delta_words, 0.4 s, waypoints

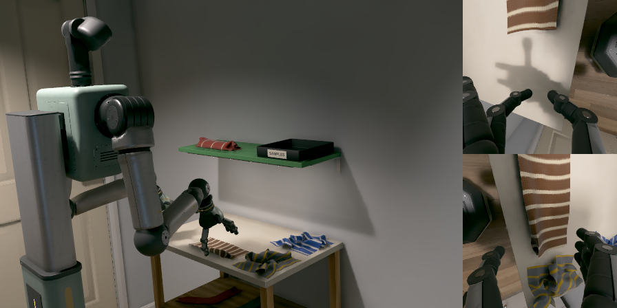R -85 631 1701, 23 93 29, 70 -37 61, 119, tips 0 -69 145, 23 67 147, 0 67 147, -23 67 147. L -292 633 1922, 31 93 21, -68 37 -64, 25, tips 0 22 145, 23 -103 129, 0 -20 147, -23 -103 129. Base. Camera 701, -1 18 98, 100 6 0

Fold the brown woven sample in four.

R right 6 up 9 away 12 cw 12 tipleft 4 close 28t500511500i500483500m500483500r500483500 L right 0 close 1t500500500i500500500m500500500r500500499 B500500500
